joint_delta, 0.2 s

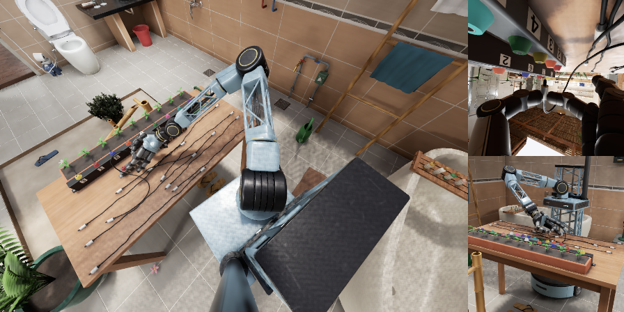R joints 41 75 64 121 -62 -9 -119, 661 332 108, 28 88 -38, -96 29 -3, 5, tips 0 -18 159, 30 95 176, 0 11 160, -30 99 175. Torso joints 496. Base. Camera -8 164 830, 39 -30 -87, -61 -79 0

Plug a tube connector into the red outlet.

R419510454492578366447495t500524482m500464469
